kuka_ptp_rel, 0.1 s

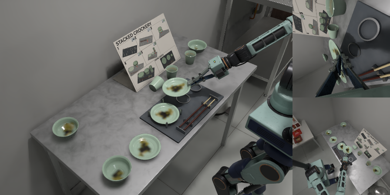R joints 76 70 64 138 27 -4 -30, 456 99 115, 48 67 -56, -31 -47 -83, 4. Torso joints 377. Base. Camera -219 977 1041, 56 -47 -69, -66 -75 -2

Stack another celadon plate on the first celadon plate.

PTP_REL {A1 -4.22, A2 -0.49, A3 -0.71, A4 -1.02, A5 -0.11, A6 1.02, A7 0.10}
GRIP(0.0)
